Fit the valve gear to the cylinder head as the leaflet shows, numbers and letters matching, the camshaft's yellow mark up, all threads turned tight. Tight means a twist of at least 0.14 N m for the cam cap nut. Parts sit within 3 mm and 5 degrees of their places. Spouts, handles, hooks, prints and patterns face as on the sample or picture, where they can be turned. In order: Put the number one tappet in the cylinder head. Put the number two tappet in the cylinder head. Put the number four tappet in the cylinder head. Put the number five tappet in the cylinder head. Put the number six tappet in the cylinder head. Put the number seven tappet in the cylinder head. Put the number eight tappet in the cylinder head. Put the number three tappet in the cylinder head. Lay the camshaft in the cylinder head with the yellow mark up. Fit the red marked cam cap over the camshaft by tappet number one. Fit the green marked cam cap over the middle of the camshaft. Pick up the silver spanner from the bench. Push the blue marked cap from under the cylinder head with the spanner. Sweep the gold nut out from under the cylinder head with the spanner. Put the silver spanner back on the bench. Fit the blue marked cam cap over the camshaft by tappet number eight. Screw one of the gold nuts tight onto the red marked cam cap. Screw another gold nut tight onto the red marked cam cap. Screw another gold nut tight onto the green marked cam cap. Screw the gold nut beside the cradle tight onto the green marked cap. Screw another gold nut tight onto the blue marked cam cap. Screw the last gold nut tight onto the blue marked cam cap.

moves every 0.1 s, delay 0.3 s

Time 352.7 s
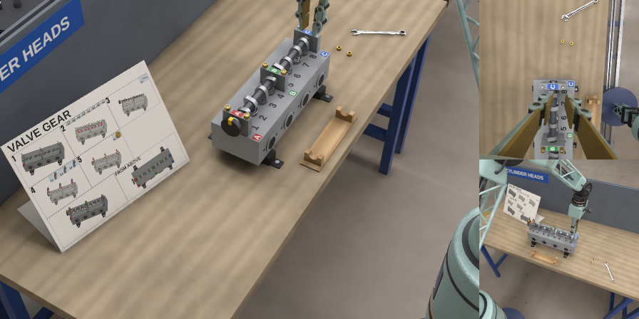C547 R547798659500600499583500444030e598650574

R522516521501481499500
R522525521501482500500
R520532521501482500500
R521535521501481499500
R521536521501481499500
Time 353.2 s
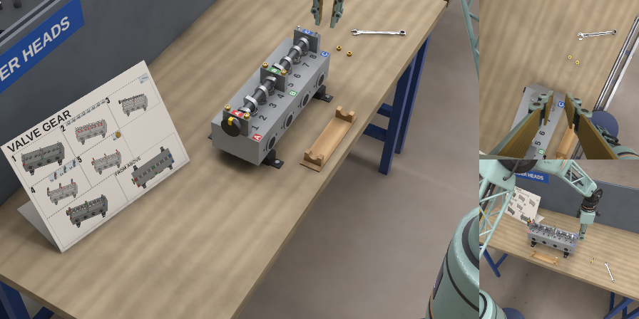C547 R559803670500600500598500478030e602655583

R522536520501481500500
R522536521501481500500
R522535521502482500500
R521535520502482500500
R518534518502484500500
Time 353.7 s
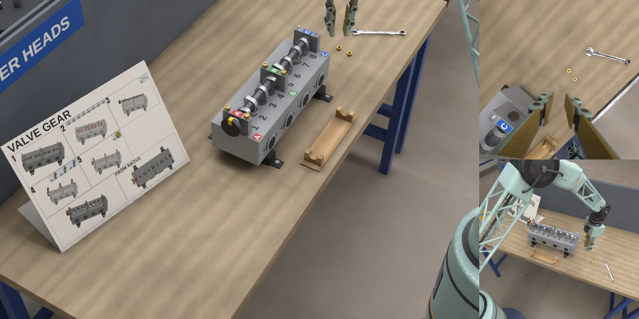C547 R571823682500600499599500514030e605666598

R513533514501488500500
R508525507501493499500
R504516503502497499500
R500507500
hold
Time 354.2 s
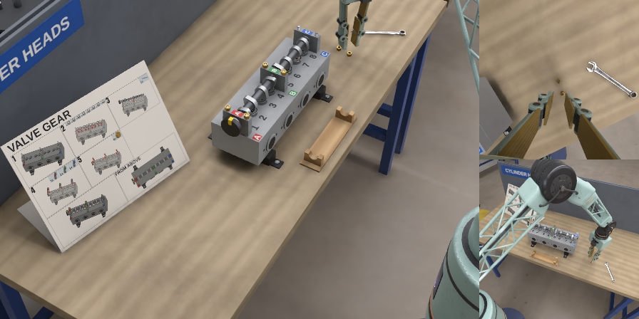C547 R580840691499600499591501541030e607676608

hold
R500499500
R500501501
R500507501500499500500
R501513501500499500470
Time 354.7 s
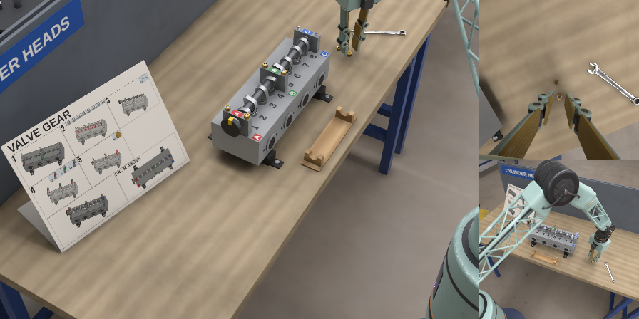C547 R581844691500600500590500543030e607678610

R501512500
R501506500
R500502500
hold
hold
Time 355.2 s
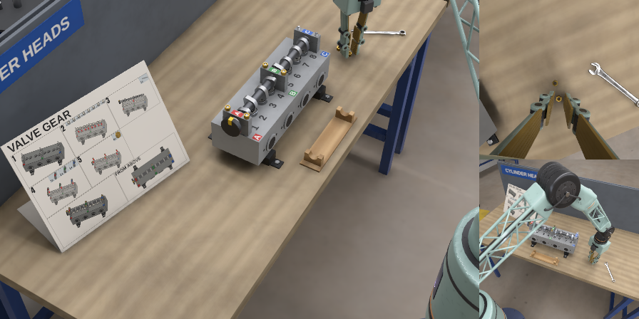C547 R581848692500600500590500544012e607680612

hold
hold
R499496500500499500500
R499491499
R498484497500496500500
R496480496500492500500
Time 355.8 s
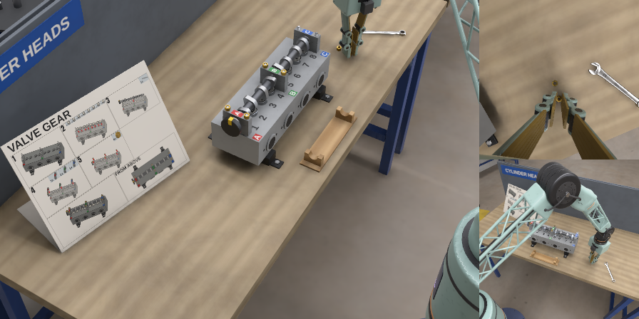C547 R581848692500600500590500544011e607680612

R494478494499488500500
R492480493499484500500
R491483491499482500500
R491483491499481500500
R491483491499481500500
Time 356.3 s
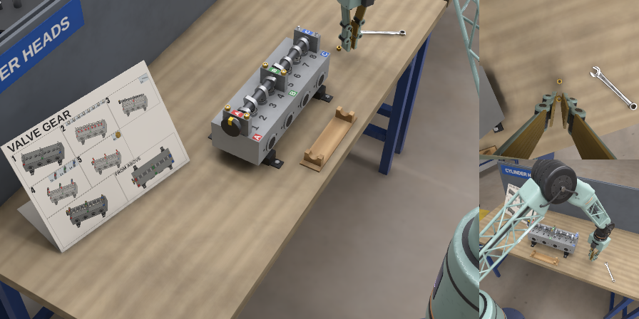C547 R579840690500600501584500555011e607675607

R490484490499481500500
R490483490500481500500
R491483490500482500500
R491484491499482500500
R490484491499481500500
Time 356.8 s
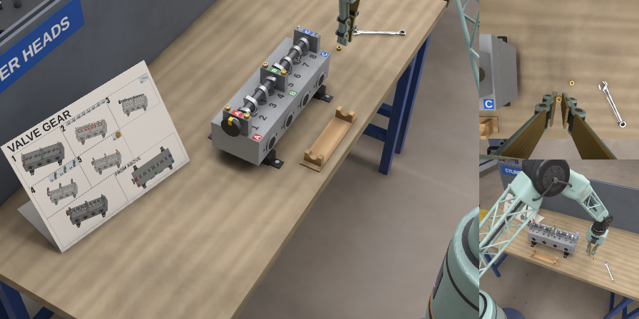C547 R574829684500600500556500583011e605667599

R490483491499481500500
R491483490500481500500
R491483491500481500500
R491483491499482500500
R490484491499482500500
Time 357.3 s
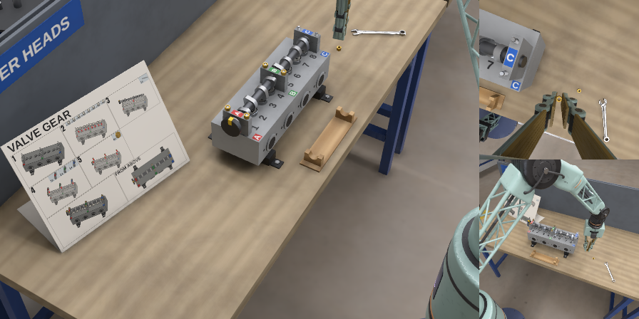C547 R569820679500600500523500597011e603662592

R490484490499481500500
R491483490499481500500
R491484491499482500500
R491483491499482500500
R490483491500481500500
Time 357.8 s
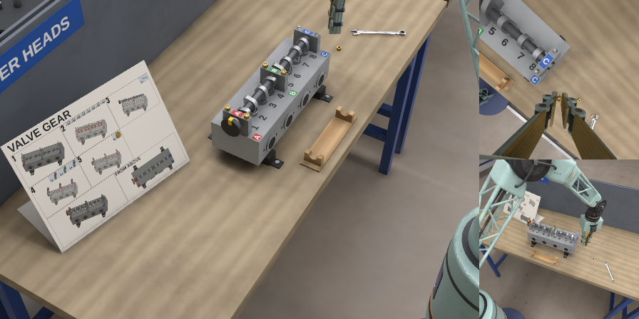C547 R563811674500600501487500599011e602656586

R490484491500481500500
R491485491499481500500
R491487491499481500500
R491490490499481501500
R490493490499482501500
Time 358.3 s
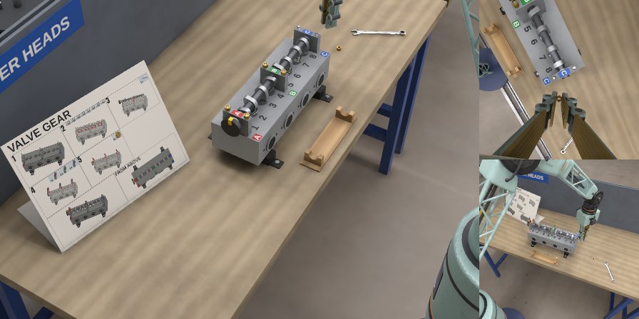C547 R558802669501600501453500588011e601652579

R491495491500482500500
R491497491500482500500
R491499491500483500500
R492503492499485500500
R494508494499489500500
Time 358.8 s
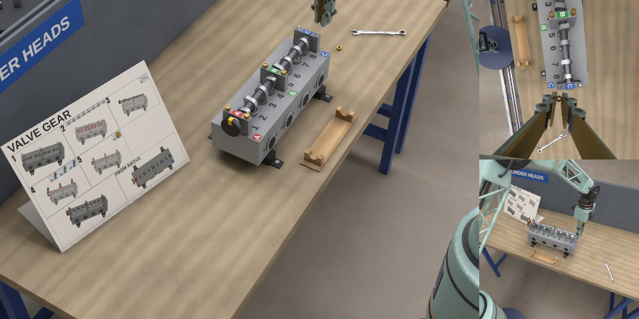C547 R553797664500600500425500566011e600650575

R497510497499494501500
R499509499500498501500
R501505500
hold
hold
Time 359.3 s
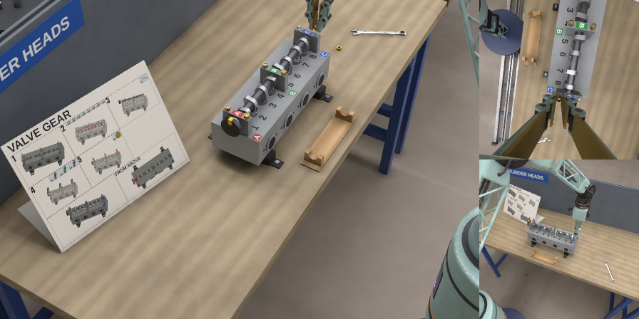C547 R550800660500600500413500548011e598651575

hold
R499502500
R499504499
R499505499
R500504499
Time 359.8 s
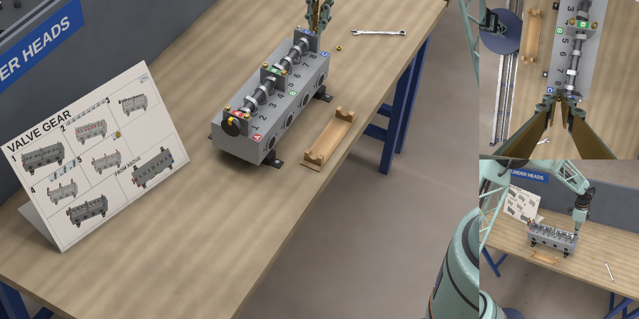C547 R550801660500600500413500549011e598650575

R500504500
R500505500500502500500
R500504500500516500500
R499504500500532500500
R499504500500539500500
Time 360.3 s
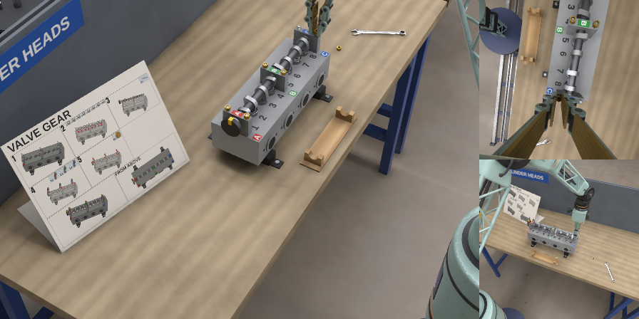C547 R550803660500600500413500549011e597651576

R499504500500540500500
R499504501500540500500
R499504501500539500500
R499504501500540500500
R499504501500540500500
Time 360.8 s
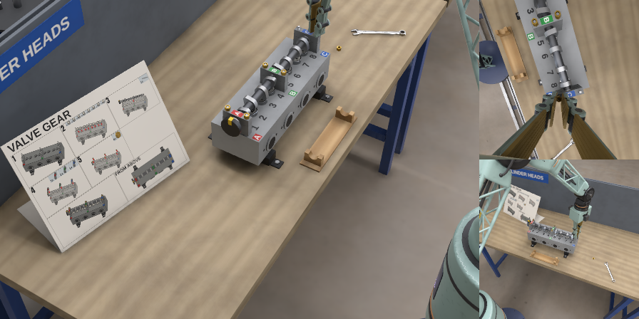C547 R550803660500600500457500590011e597651576

R500504501500540500500
R500504501500540501500
R500504501500540500500
R499504501500540500500
R499504501500540500500
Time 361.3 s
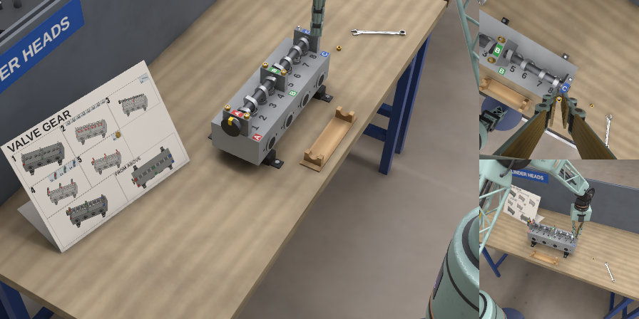C547 R550803660500600500530500595011e597651576

R500504501500540500500
R500504501500540500500
R500504501501540500500
R500504501500540500500
R500504500500540500500
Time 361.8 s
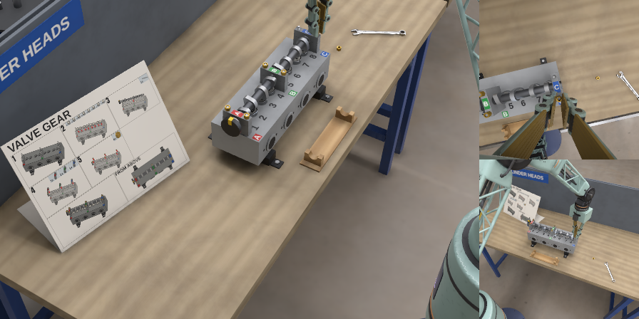C547 R550803661500600500583500555011e597652576

R500504500500540500500
R500504500501540500500
R500504500500540500500
R500504500500540500500
R500504500500540500500
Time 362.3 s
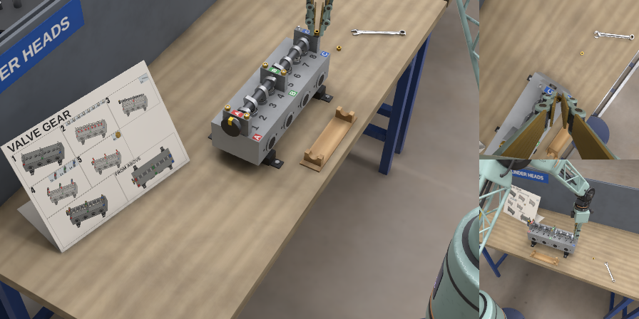C547 R550804661500600500597500476011e597651576

R500504500500539500500
R500504500500539500500
R500504500500540500500
R500504500500541500500
R500504500500540500500
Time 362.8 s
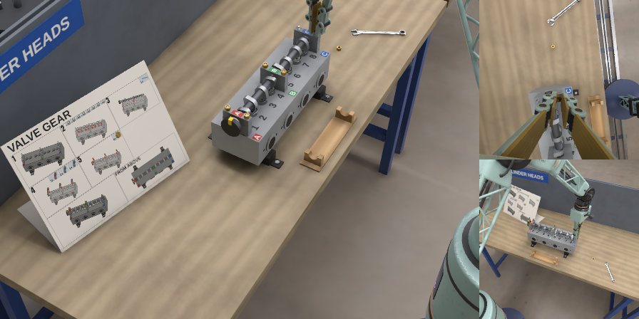C547 R550804660500600500555500416011e597651576

R500504500500540500500
R500504500500540500500
R500504500500540500500
R500504500500540500500
R500504500500540500500
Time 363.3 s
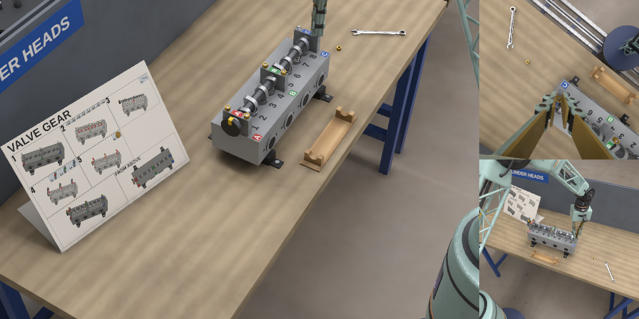C547 R550804660500600500482500402011e597651576

R500504500500532500500
R500504500500517500500
hold
hold
R500504500500497500510
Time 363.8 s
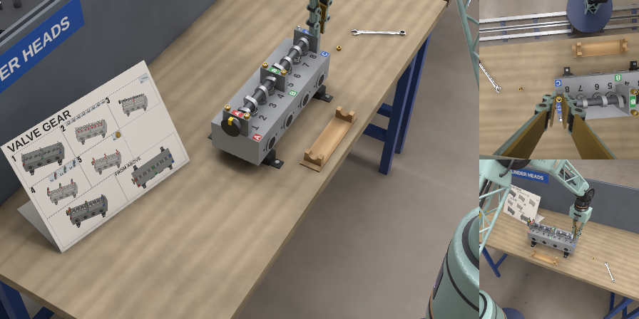C547 R550804660500600500426500433011e597651576

R500504500500492500508
R500504500500479500500
R500502500500466500500
R500499500500461500500
R500499500500460500500
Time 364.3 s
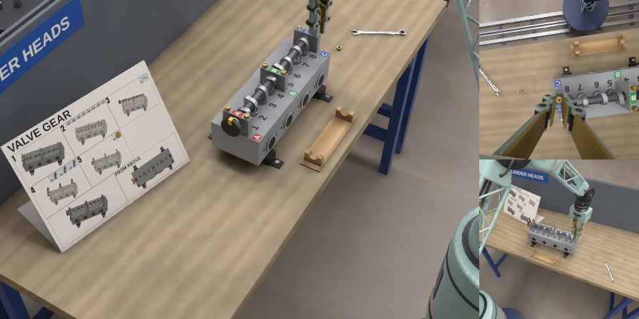C547 R550804660500600500431500427020e597652576

R500501500500460500500
R500500500500460500500
R500500501500461500500
R500500500500461500500
R500500500500460500500
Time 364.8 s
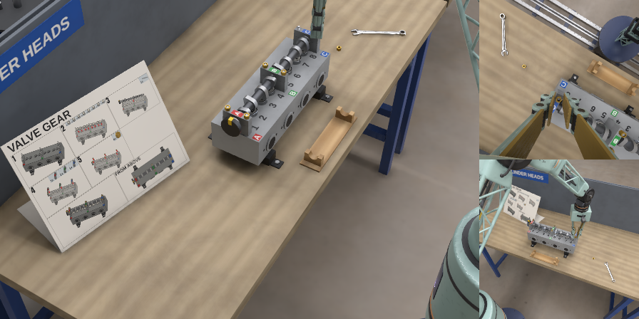C547 R550805660500600500499500400020e597652576

R500500500500460500500
R500500500500461500500
R500500500500460500500
R500500500500460500500
R500500500500461500500
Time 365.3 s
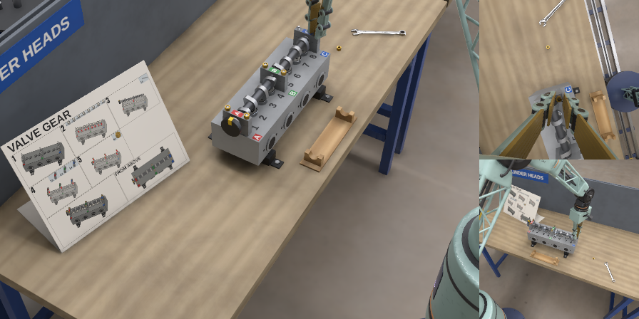C547 R550805660500600500568500427020e597651576

R500500500500461500500
R500500500500460500500
R500500500500460500500
R500500500500460500500
R500500500500460500500
